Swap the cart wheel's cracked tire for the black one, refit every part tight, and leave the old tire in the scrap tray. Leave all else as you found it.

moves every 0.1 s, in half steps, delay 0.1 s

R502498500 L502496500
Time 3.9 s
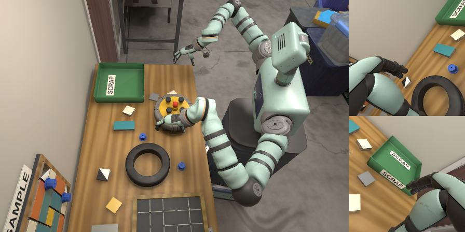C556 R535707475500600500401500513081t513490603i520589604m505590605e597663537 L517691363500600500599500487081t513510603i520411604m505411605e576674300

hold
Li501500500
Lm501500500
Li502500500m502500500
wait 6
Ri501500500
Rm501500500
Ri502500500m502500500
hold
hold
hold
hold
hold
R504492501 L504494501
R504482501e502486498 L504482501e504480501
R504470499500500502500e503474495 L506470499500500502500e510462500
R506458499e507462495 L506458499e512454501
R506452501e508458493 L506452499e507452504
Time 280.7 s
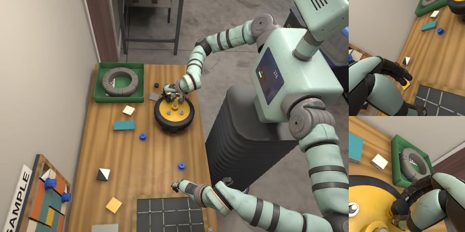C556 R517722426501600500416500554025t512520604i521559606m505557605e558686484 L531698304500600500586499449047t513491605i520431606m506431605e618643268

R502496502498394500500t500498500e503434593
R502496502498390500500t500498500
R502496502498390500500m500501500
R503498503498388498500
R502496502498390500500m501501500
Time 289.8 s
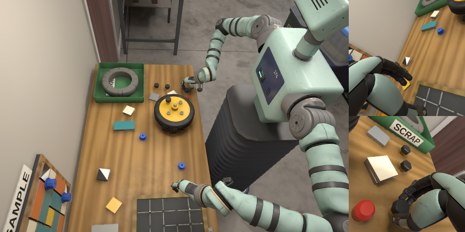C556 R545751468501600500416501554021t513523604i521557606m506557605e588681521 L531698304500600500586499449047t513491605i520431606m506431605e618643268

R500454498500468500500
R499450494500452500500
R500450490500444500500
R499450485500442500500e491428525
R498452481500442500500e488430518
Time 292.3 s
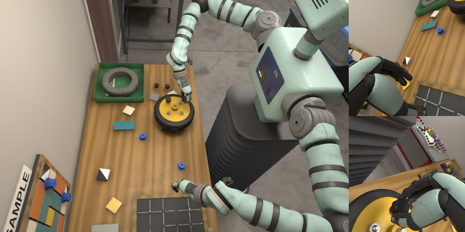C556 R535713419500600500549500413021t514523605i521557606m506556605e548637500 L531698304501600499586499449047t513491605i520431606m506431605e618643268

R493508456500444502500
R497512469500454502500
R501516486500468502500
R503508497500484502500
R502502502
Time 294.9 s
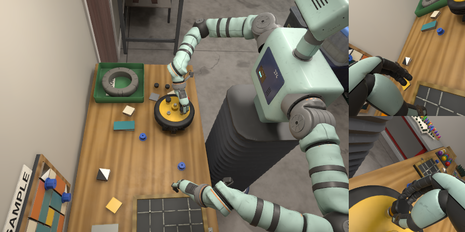C556 R533721410499600501522501403021t513523604i521556606m506556605e554669498 L531698304500600500586499449047t513491605i520431606m506431605e618643268

R503502503498610502500
R503502503498610502500
R502500500498610502500e531576468
R502500500500610502500
R502500500500612502500
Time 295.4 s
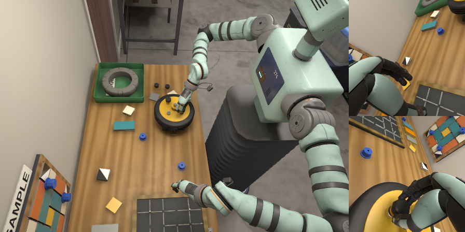C556 R534722411501600500427501431021t512523604i521556606m506556605e562681500 L531698304500600500586499449047t513491605i520431606m506431605e618643268

R502500500500610502500
R502500500502598502500
R502500500502582502500t503513497m500495499
R502500502502550500500t501506499i499497499m500498499
Rt501500500i500501500m500501500
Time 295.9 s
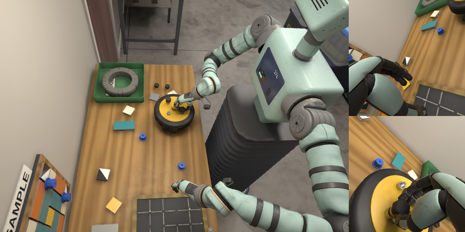C556 R534722410500600499402501519021t512522604i521556605m506556605e575704474 L531699304500600500586499449047t513491605i520431606m506431605e618643268

R502500502t500499500i500501500
Rt501498500i500502500m500502500
R502498502500464502500t501498500i500503500m500502500
R502498500500420502500t501497500i500504500m500504500
R501498504500396498500t500497500m500502500
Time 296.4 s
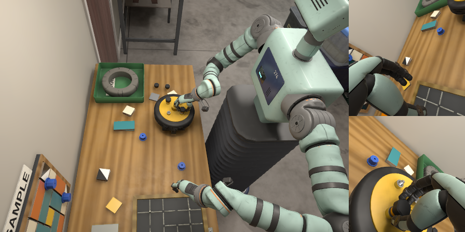C556 R534722410500600500401500516026t512520604i521559606m506559605e574703476 L531699304500600500586499449047t513491605i520431606m506431605e618643268

R501496506498390498500t500498500i500502500m500502500
R501494504498388498500i499501500
R504494501498388498500
R502496500498390498500
R500496500497390497500
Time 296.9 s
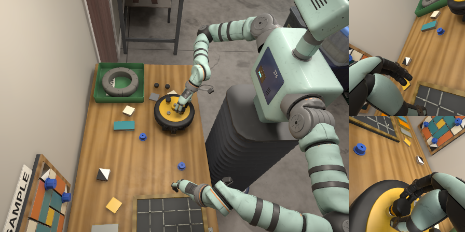C556 R534722411500600502435502424032t512517604i520562606m506562605e561677501 L531698304500600500586499449047t513491605i520431606m506431605e618643268

R498494502497390497500
R496494501496392499500e466470468
R498494500498390500500
R502494498498390498500
R504494499498390498500
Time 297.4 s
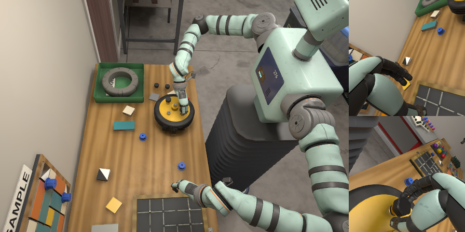C556 R533722411499600501533501406032t512517604i520562606m506562605e551665497 L531698304501600500586499449047t513491605i520431606m506431605e618643268

R504494499498390500500
R502496498500390500500
R502496500502390500500
R502496502502392500500
R502496502502392502500t500502500i500497500m500498500
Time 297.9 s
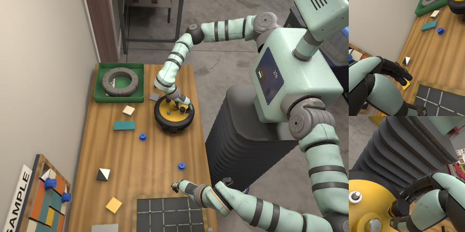C556 R533722410500600499598500482032t512517604i520562606m506562605e543663474 L531699304501600500586499449047t513491605i520431606m506431605e618643268

R503498503502390502500t500505500i500494500m500495500
R503498503502392500500i500494500
R502496502502428500500t500504500i500494500m500495500
R502496502t500499500i500499499m500495500
R502498502500496502500t500502500i500496499m500499500
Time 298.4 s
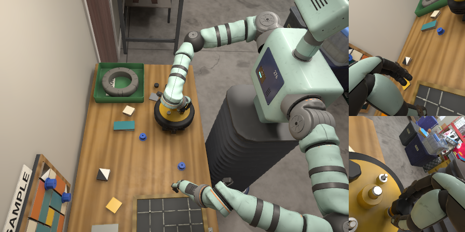C556 R534722410501600500574500567024t513521604i520558606m506557605e541659458 L531698303500600500586499449047t513491605i520431606m506431605e618643268

R500498502500502502500t501508498i499494498m500497498
R500498502500536500500t501514496i499491498m500495497
R500498502500580500500t501515496i499491498m500494497
R500496502500604500500i499490498m499493498
R501496504500610500500
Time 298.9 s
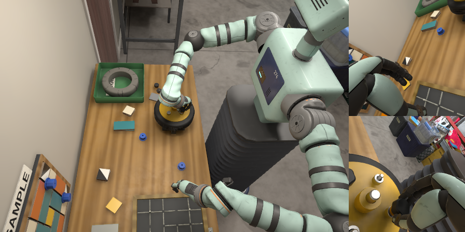C556 R534722410500600500590500545021t512523604i521557606m506556605e541660461 L531699304500600500586499449047t513491605i520431606m506431605e618643268

R501498504500610500500t503513496i498490497
R502498502500610500500
R502498502500610500500
R501498504500610500500
R501498504500610502500
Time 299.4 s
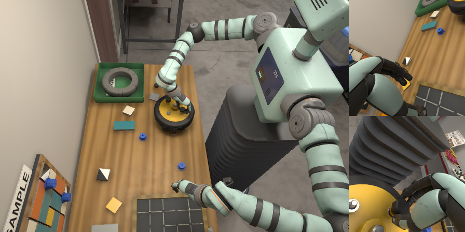C556 R533722410500600501584500445021t512522604i521556605m505555605e545664483 L531698304500600500586499449047t513491605i520431606m506431605e618643268

R501498504500610502500
R501498504498610502500
R503498505498610502500
R505498503498608500500e530524531
R505498503498608500500
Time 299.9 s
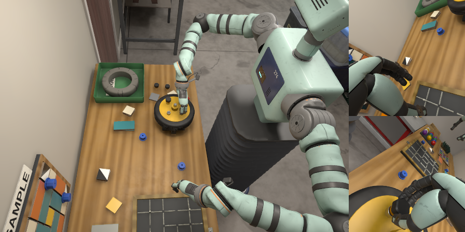C556 R533722410500600502494502400021t513523604i521556605m505555605e554664502 L531698304500600500586499449047t513491605i520431606m506431605e618643268

R503498503500610502500
R504498501500612502500
R504496501499612504500
R504496501500612502500
R504496501500610502500
